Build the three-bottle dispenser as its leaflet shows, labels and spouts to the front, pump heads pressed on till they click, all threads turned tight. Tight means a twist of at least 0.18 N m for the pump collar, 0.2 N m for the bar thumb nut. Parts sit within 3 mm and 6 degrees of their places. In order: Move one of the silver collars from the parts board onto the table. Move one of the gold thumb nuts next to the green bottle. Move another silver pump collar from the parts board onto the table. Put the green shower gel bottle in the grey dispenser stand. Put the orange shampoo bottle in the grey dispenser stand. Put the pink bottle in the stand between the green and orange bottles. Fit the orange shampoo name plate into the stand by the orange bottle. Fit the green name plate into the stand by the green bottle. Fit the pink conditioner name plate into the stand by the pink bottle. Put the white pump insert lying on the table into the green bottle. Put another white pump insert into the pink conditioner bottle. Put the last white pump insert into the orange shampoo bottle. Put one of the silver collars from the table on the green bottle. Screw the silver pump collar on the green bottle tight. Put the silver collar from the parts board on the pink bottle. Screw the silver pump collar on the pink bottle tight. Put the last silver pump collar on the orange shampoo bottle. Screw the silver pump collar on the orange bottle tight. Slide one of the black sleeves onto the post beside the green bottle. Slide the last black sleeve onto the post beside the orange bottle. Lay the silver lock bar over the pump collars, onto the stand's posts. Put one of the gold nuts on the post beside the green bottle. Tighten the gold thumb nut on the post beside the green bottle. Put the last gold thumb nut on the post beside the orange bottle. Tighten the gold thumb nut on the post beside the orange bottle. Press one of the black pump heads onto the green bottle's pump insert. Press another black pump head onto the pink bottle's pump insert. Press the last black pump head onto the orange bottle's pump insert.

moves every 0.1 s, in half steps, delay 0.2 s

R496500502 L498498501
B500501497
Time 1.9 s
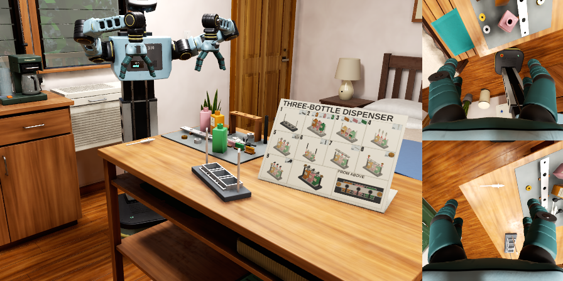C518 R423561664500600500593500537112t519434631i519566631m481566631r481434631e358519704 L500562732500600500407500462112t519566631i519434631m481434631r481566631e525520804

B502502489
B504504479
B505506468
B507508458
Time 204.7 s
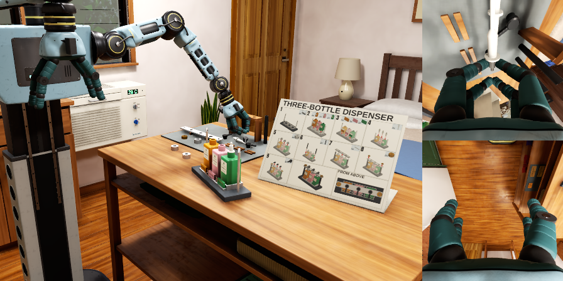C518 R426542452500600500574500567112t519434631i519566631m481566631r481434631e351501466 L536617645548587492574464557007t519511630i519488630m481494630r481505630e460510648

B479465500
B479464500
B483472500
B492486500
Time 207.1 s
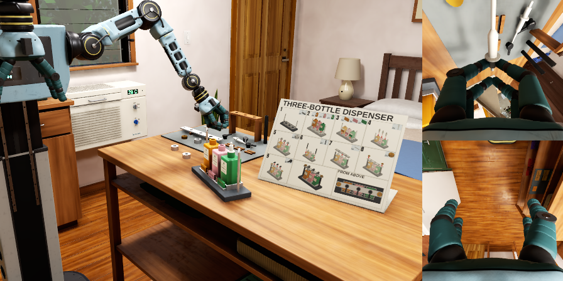C518 R406542448500600500574500567112t519434631i519566631m481566631r481434631e332501461 L513607633562578496559456567007t519511631i519488630m481494630r481505630e438500641

L456402376478466448500t500484492i500526485m500523485r500476485
L463404373478470448500t500482491i500528483m500526483r500474482
L468406368476472449500t500480489i500531480m500529480r500471479
L477408363475476448500m500528480
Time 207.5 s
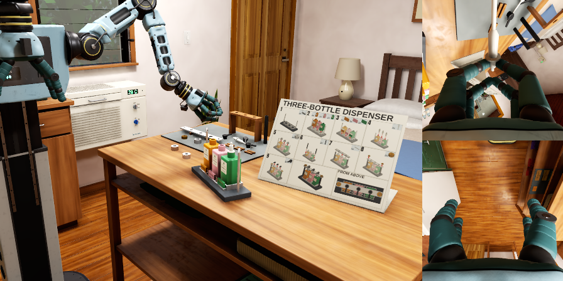C518 R406542448500600500574500567112t519434631i519566631m481566631r481434631e332501461 L506591614582557504530452582006t519511630i519489630m481495629r481505630e436491636

L482412361472480447500
L489416362472482447500
L494422366470484446500
L500432383472486449500
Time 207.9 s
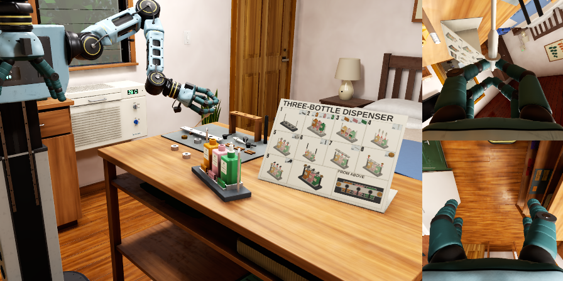C518 R406542448500600500574500567112t519434631i519566631m481566631r481434631e332501462 L503576592594533509506458591005t519511630i519489630m481495629r481505630e440500639

L504446399472488449500
L510458402469490444500
L514470396465492437500
L516494400467496436500
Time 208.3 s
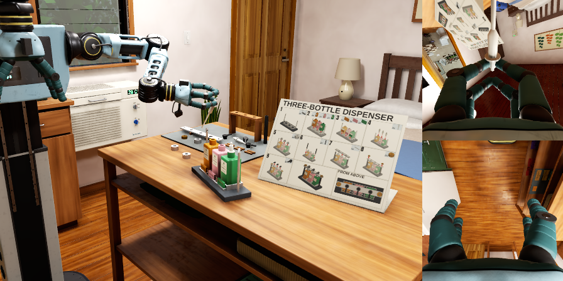C518 R406542448500600500574500567112t519434631i519566631m481566631r481434631e332501462 L504565573599509512491473596005t519511630i519489630m481495629r481505630e446532639

L512516410472500442500
L505528436481504458500
L499530462
L496522484
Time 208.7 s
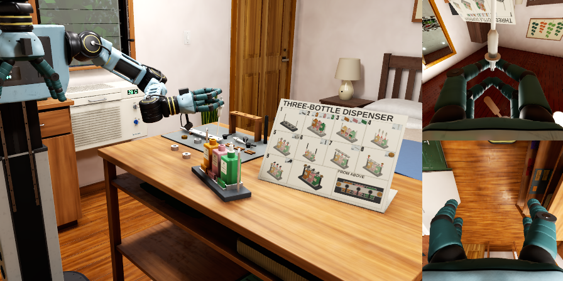C518 R406542447500600500574500567112t519434631i519566631m481566631r481434631e332501461 L508564558597481517481495598005t519511630i519489630m481495629r481505630e443562626

Lt500483492i500528483m500525484r500474483
Lt500489495i500520489m500517490r500482489
Lt500493498i500515493m500512494r500488494
hold
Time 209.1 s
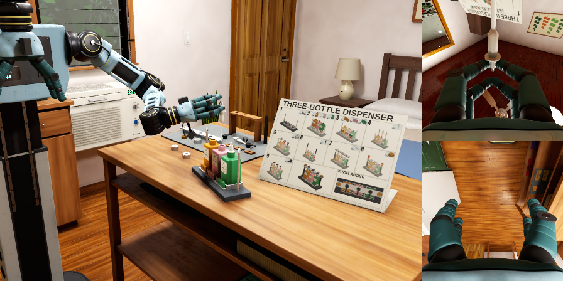C518 R406542448500600500574500567112t519434631i519566631m481566631r481434631e332501461 L507567555595474516483500599006t519511630i519489630m481495629r481505630e442568621

hold
Lt500490496i500514493r500487493
L496502500498500496500
L496508500
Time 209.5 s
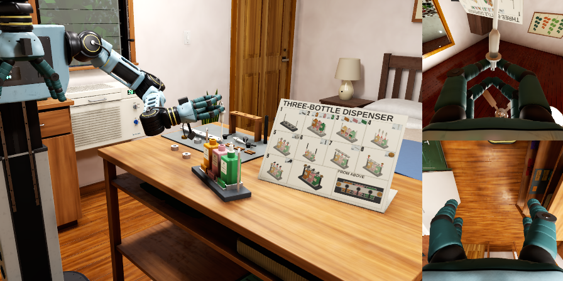C518 R406542447500600500574500567112t519434631i519566631m481566631r481434631e332501461 L508568555595474516483500599007t519512631i519490630m481494630r481505630e442568621

L496510500498500496500
L496510502
L496510502
L496510502
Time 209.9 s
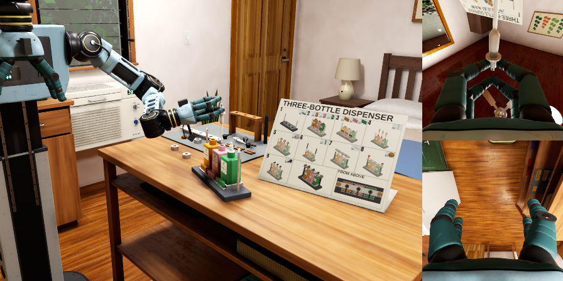C518 R406542448500600500574500567112t519434631i519566631m481566631r481434631e332501461 L507569555595473516483501599007t519512631i519490629m481494630r481505630e441569620

L497510499
L497510499
L497512499
L498512501
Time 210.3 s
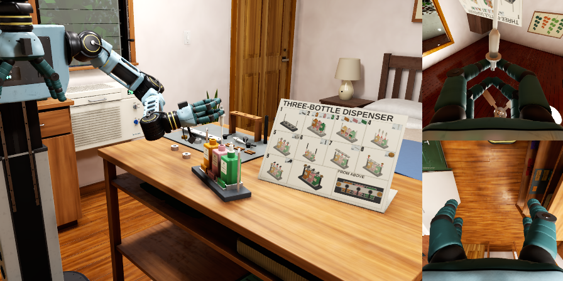C518 R406542448500600500574500567112t519434631i519566631m481566631r481434631e332501461 L507571555595473516483501599007t519512631i519489629m481494630r481505630e441569620

L496510502
L496508502
hold
hold
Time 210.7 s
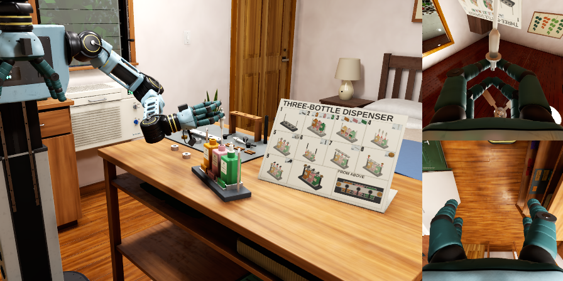C518 R406542448500600500574500567112t519434631i519566631m481566631r481434631e332501461 L507573555595473516483501599007t519512631i519489629m481494630r481505630e441570619

hold
hold
L498518501
L498538501
L498560501
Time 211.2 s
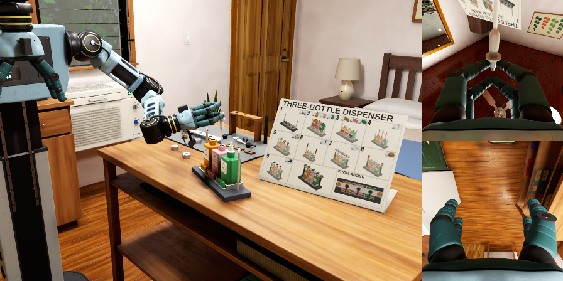C518 R406542448500600500574500567112t519434631i519566631m481566631r481434631e332501461 L507574555595473516483501599007t519512631i519489629m481494630r481505630e440570619

L497574499
L496576500e487524475
L496572500
L496562502t500487494i500516492m500516491r500484491
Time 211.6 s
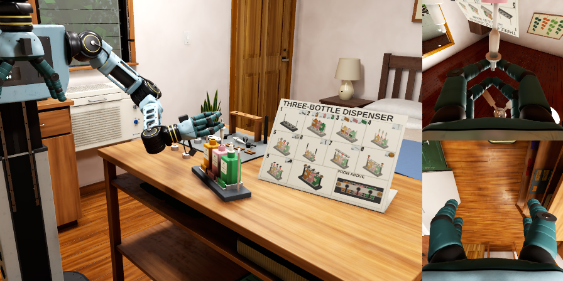C518 R406542448500600500574500567112t519434631i519566631m481566631r481434631e332501461 L508583555595472516483501599007t519512631i519490629m481494630r481505630e439573617

L498552501500500500500t500485493i500519490m500519489r500481489
L498540501t500490496i500513494m500513494r500487493
L498528501
hold
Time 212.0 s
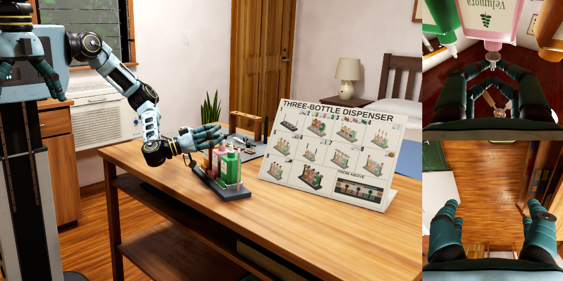C518 R406542448500600500574500567112t519434631i519566631m481566631r481434631e332501461 L507593555595472516483501599006t519512631i519489629m481495630r481505630e437577614

hold
hold
hold
Lt500493497i500510496m500510495r500490495
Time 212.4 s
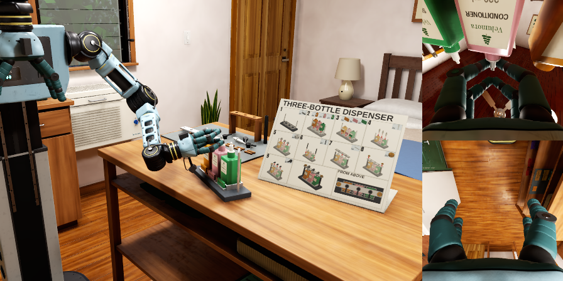C518 R406542448500600500574500567112t519434631i519566631m481566631r481434631e332501461 L508596555595472516483501599007t519512631i519489630m481494630r481505630e436578612

Lt500498499i500504499m500503499r500497499
Lt500501500i500499500m500499500r500501500
Lt500503500i500497500m500497500r500503500
Lt500505500i500495500m500495500r500505500
Lt500509500i500489500m500488500r500512500
Lt500506500i500492501m500488501r500512501
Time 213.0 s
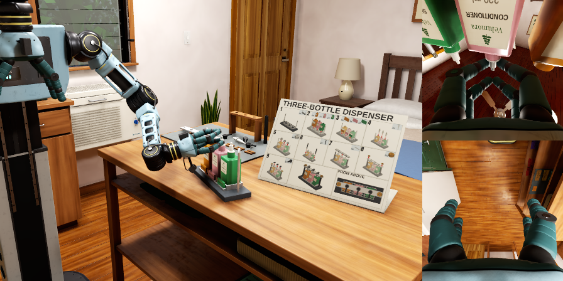C518 R406542448500600500574500567112t519434631i519566631m481566631r481434631e332501462 L508596555595472516483501599012t519514631i519487630m481492630r481508630e436578612

L496498500i500496501
hold
hold
L498496501
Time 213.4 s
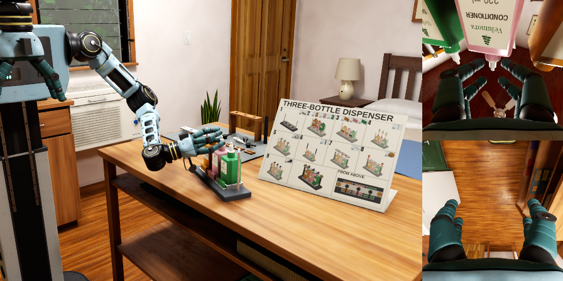C518 R406542448500600500574500567112t519434631i519566631m481566631r481434631e332501462 L507596555595472516483501599026t519521631i519479631m481481631r481519631e436578612

L498480501m500499500r500501500
L498458501
L498426501
L496400502
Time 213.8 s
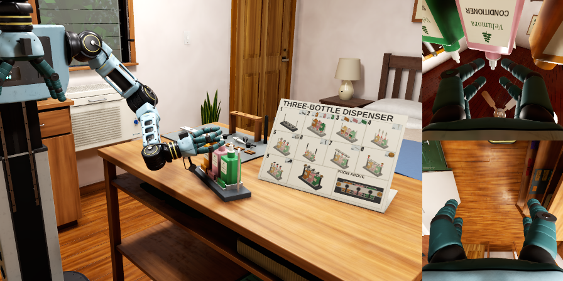C518 R406542447500600500574500567112t519434631i519566631m481566631r481434631e332501461 L507595555595472516483501599026t519521631i519479631m481480631r481520631e436578613

L496378502
L496368502
L496362500e531452525
L496364500e530452518
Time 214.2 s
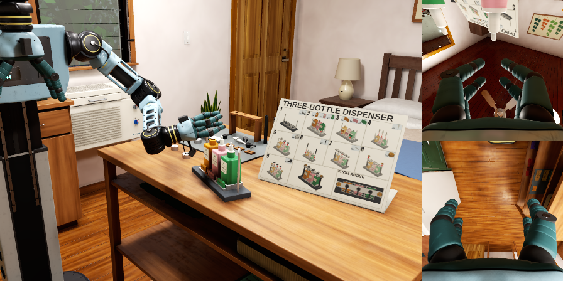C518 R406542448500600500574500567112t519434631i519566631m481566631r481434631e332501461 L507579555595473516483501599026t519521631i519479631m481479631r481521631e439573617

L496382500
L496408500
L496444502
L498470501
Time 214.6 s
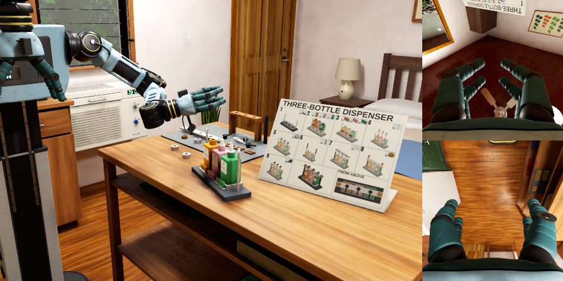C518 R406542448500600500574500567112t519434631i519566631m481566631r481434631e332500461 L507559555595473516483501599026t519521631i519479631m481479631r481521631e443566621

hold
hold
hold
hold
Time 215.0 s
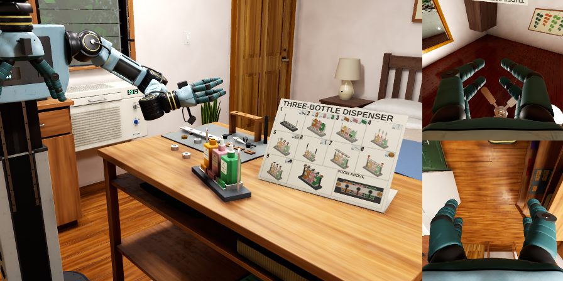C518 R406542448500600500574500567112t519434631i519566631m481566631r481434631e332500461 L507554555595472516483501599026t519521631i519479631m481479631r481521631e444564622

L497496499
L499490494503506496500
L504480482505512493500
L509466466511522490500
L513450446517534485500
L512436428526544480500i500499500
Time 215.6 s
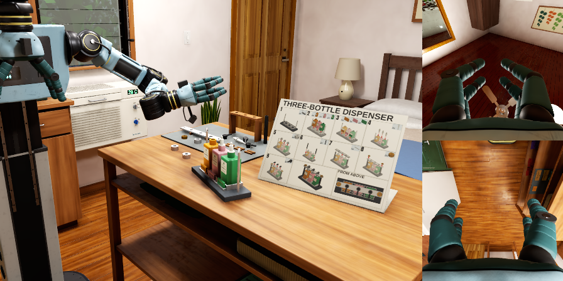C518 R406542448500600500574500567112t519434631i519566631m481566631r481434631e332500461 L508553553595470512487500599026t519521631i519479631m481479631r481521631e445563622

L508428415533554476500
L501426402543562473500
L489430396552568471500
L476442393561572470500
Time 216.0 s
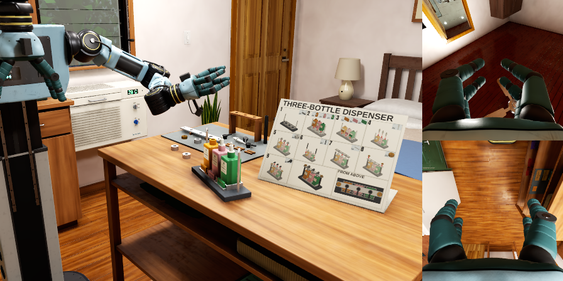C518 R406542448500600500574500567112t519434631i519566631m481566631r481434631e332500461 L510543541591460486509486599026t519521631i519479631m481479631r481521631e447558624

L464462399573574471500
L456488415584574475500
L451516440594570478500
L453546475604564482500
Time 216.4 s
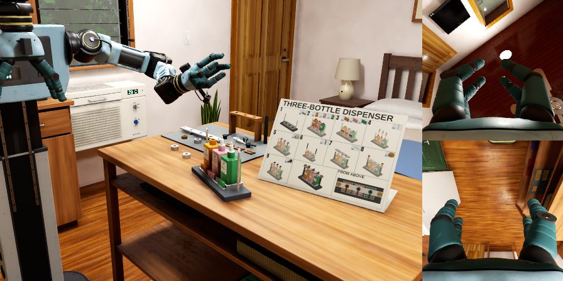C518 R406542448500600500574500567112t519434631i519566631m481566631r481434631e332500461 L507534523570460441539453579027t519521631i519479631m481479631r481521631e449548629

L458572515612556489500
Re503504501 L468590560615548497500e468406555
L476600605618538502500e458414553
L483600651619526508500e449424554
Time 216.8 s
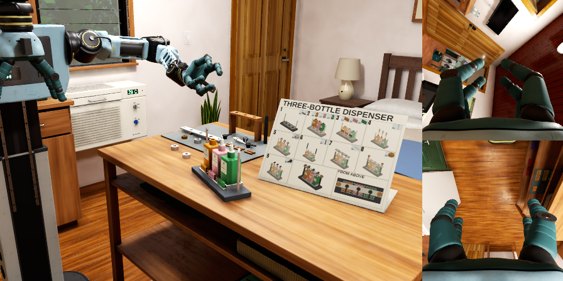C518 R406542448500600500574500567112t519434631i519566631m481566631r481434631e332500461 L500542518542497409552418526027t519521631i519479631m481479631r481521631e448533637

L488596689618516515500e441436555
L487582718613506523500e440448549
L478564736607498528500e436456547
L469542744599492530500e436462542
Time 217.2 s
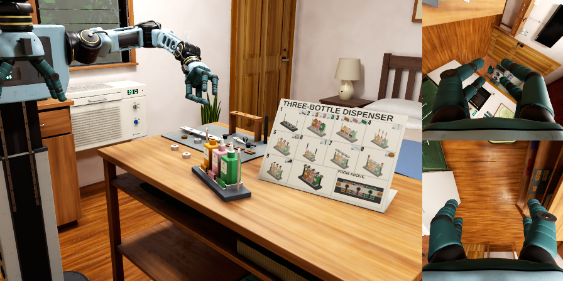C518 R406542448500600500574500567112t519434631i519566631m481566631r481434631e332501461 L497560540527554421555423466027t519521631i519479631m481479631r481521631e440519646

L457524739591486532500e438470537
L447508724581484535500e444478531
L442496701571482533500e450484526
L441488673560482532500e456488520
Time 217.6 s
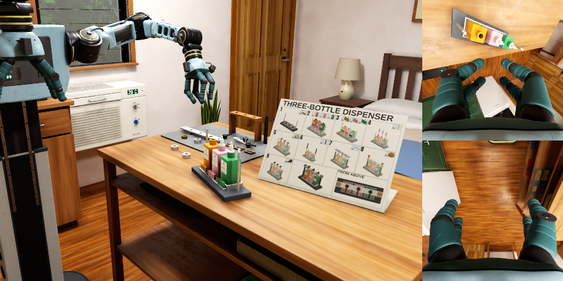C518 R406542448500600500574500567112t519434631i519566631m481566631r481434631e332501461 L493568579519590460566458437027t519521631i519479631m481479631r481521631e429512654

L443484642548484527500e464494517
L452484611539486523500e474496511
L462486578527490517500e483496507
L474490545517494511500e496496500
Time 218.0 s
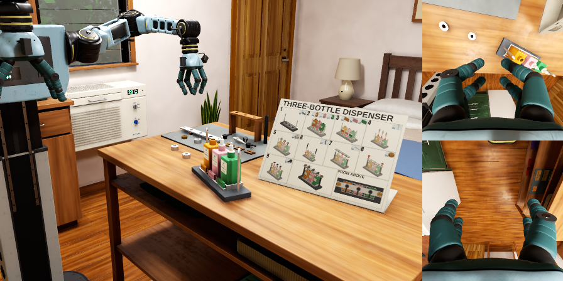C518 R406542448500600500574500567112t519434631i519566631m481566631r481434631e332501461 L484567606506599490576489436027t519521631i519479631m481479631r481521631e420509658

hold
L493496508
hold
hold
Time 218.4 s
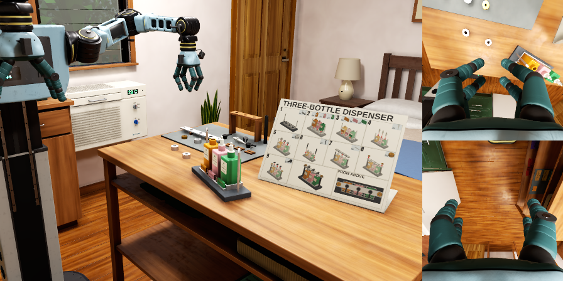C518 R406542448500600500574500567112t519434631i519566631m481566631r481434631e332501461 L480565614500600499579499438027t519521631i519479631m481479631r481521631e417509659

hold
B503503500
B512511500
B525521500
B534528500
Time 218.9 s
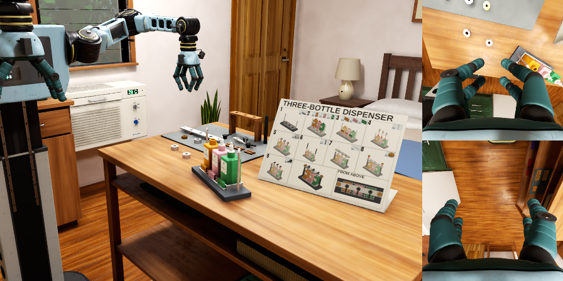C518 R406542448500600500574500567112t519434631i519566631m481566631r481434631e332501461 L480565614500600500579500438027t519521631i519479631m481479631r481521631e418509659

B537531500
B534530500
B526523500
B514511500
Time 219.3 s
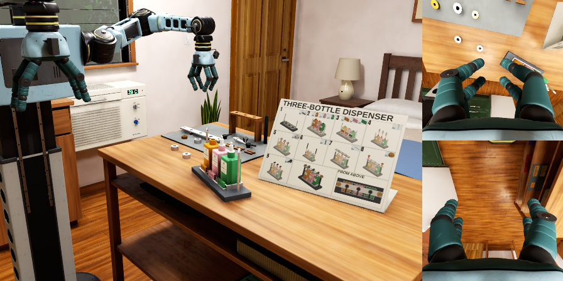C518 R424542445500600500574500567112t519434631i519566631m481566631r481434631e349501459 L497565612500600500579500438027t519521631i519479631m481479631r481521631e435509657

hold
hold
hold
hold
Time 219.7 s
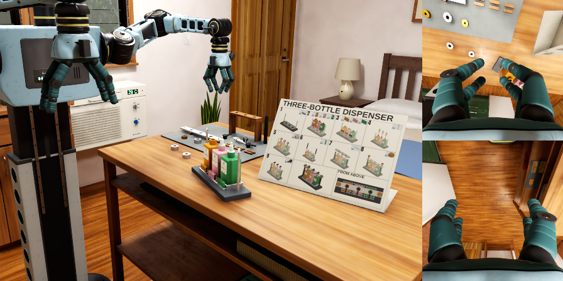C518 R434542444500600500574500567112t519434631i519566631m481566631r481434631e357501457 L508566611500600500579500438027t519521631i519479631m481479631r481521631e443508656

hold
hold
hold
hold
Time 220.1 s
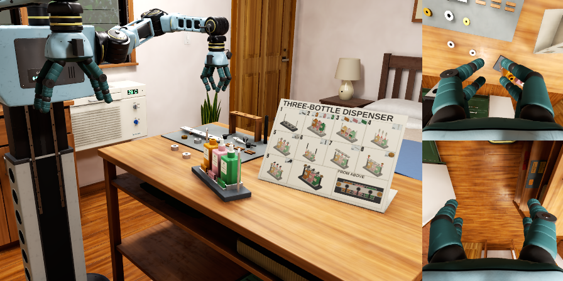C518 R433543444500600500574500567112t519434631i519566631m481566631r481434631e359501458 L507565611500600500579500438027t519521631i519479631m481479631r481521631e444509655

hold
hold
hold
hold
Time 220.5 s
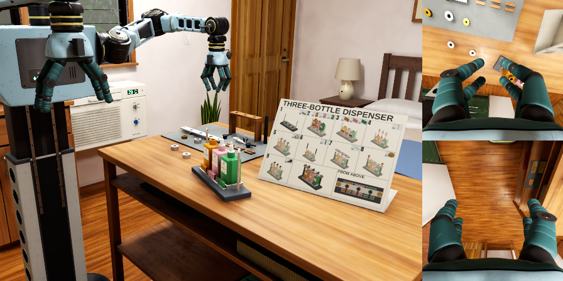C518 R432542444500600500574500567112t519434631i519566631m481566631r481434631e358501458 L506565611500600500579500438027t519521631i519479631m481479631r481521631e444509656

hold
L498512519501524497500
L505532540503550496500
L516560570503578494500
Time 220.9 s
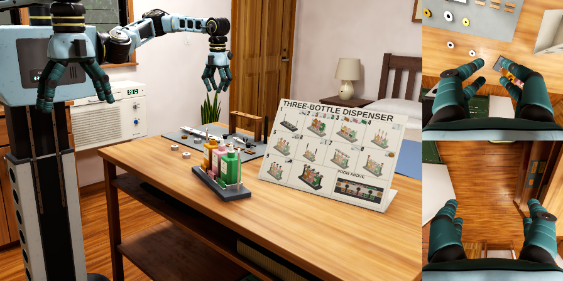C518 R433542444500600500574500567112t519434631i519566631m481566631r481434631e358501458 L507565611500600500579500438027t519521631i519479631m481479631r481521631e444509655

L526580594504594495500
L532594610506598495500
L534600618506596495500
L533604620508590494500e501526506
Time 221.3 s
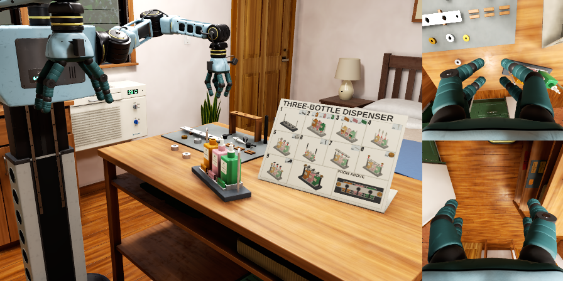C518 R433542444500600500574500567112t519434631i519566631m481566631r481434631e358501458 L509573620502600501553500415027t519521631i519479631m481479631r481521631e442509657

L532604619508588494500e511532503
L532604619508586494500e521540501
L535606619508586494500
L534608618510590493500
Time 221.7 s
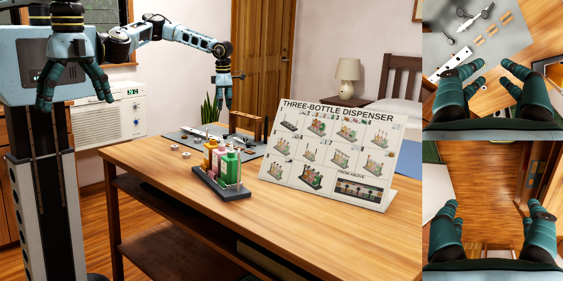C518 R433542444500600500574500567112t519434631i519566631m481566631r481434631e358501458 L515590638505600502505501400027t519521631i519479631m481479631r481521631e442513657

L533606616512596494500
L529598604514598493500
L526586590515594494500
L517562563512572494500
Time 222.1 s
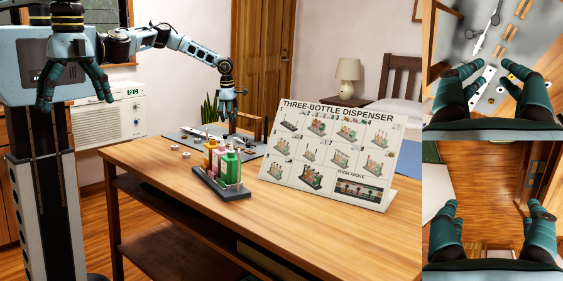C518 R433542444500600500574500567112t519434631i519566631m481566631r481434631e358501458 L521607656508600502457505410027t519521631i519479631m481479631r481521631e447520656

L510538537509544495500
L505518518
hold
hold
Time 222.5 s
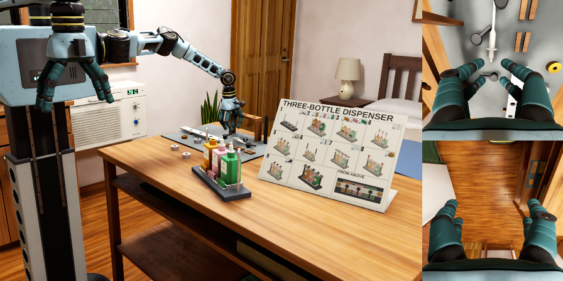C518 R433542444500600500574500567112t519434631i519566631m481566631r481434631e358501458 L525619668511599504424511436027t519521631i519479631m481479631r481521631e453526654

hold
hold
L498516501500502500500
L500534500500504500500
